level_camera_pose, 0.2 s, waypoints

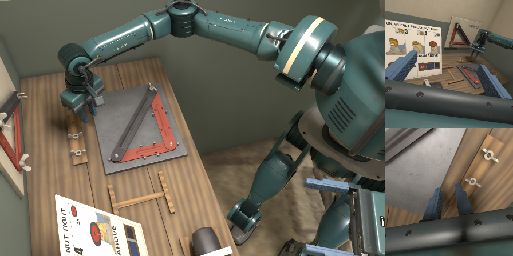R -225 785 608, 1 100 -1, -56 0 -83, 24. L 257 541 229, -98 9 20, 19 -4 98, 110. Base. Camera 1679, 7 80 59, 100 -9 0
R444696402501600499444500417024 L564635307402509520519496598110 B500500500

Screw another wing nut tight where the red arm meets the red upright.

R439697397501600500486500401024
